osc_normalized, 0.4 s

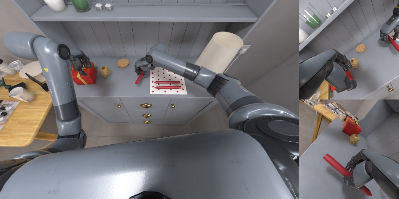R 621 -17 957, 1 0 -100, 43 90 0, 16, tips 17 30 124, 25 62 124, 6 61 124, -14 59 121. L 528 265 1127, 0 0 -100, -99 13 0, 37, tips 17 -20 124, 26 -74 125, 6 -74 125, -15 -74 121. Base. Camera 114 -8 1503, 47 -6 -88, -13 -99 0

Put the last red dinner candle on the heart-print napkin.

[-0.003, -0.077, -0.002, -0.001, 0.000, -0.126, 0.98, 0.000, 0.000, 0.000, 0.000, 0.000, 0.000, 0.000, 0.000, 0.000, 0.000, 0.000, 0.000, -0.004, -0.046, -0.026, 0.000, 0.000, 0.000, 0.22, 0.000, 0.000, 0.000, 0.000, 0.000, 0.000, 0.000, 0.000, 0.000, 0.000, 0.000, 0.000, 0.000, 0.000, 0.000]
